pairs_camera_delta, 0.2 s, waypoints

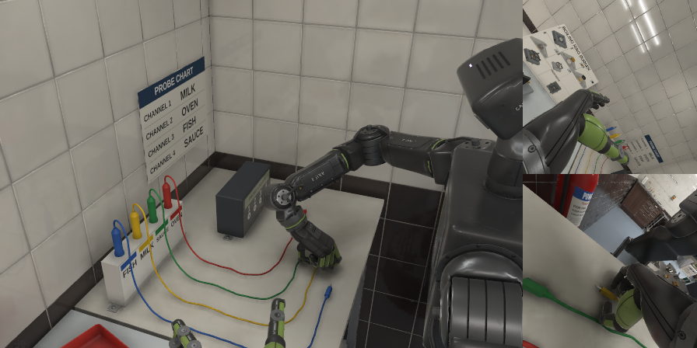R 143 237 1236, 0 88 48, 94 17 -31, 14, tips 17 26 106, 17 67 108, 6 44 74, -10 40 66, -22 39 60. L -37 169 564, -24 -58 78, 97 -20 15, 96, tips 15 12 123, 21 -106 124, 4 -106 125, -13 -107 122, -28 -104 102. Base. Camera 797, 1 -88 -48

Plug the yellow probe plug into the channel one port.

R: position x=+0 y=+5 z=+2 rotation rx=+0.0 ry=+0.0 rz=+0.1 grip=+1 thumb thumb_x=+0 thumb_y=+0 thumb_z=+0 index index_x=-1 index_y=+0 index_z=+0 middle middle_x=+0 middle_y=+0 middle_z=+0 ring ring_x=+0 ring_y=+0 ring_z=+0 little little_x=+0 little_y=+0 little_z=+0 | L: position x=+0 y=+0 z=+0 | base forward=+0 left=+0 turn_left=+0.0
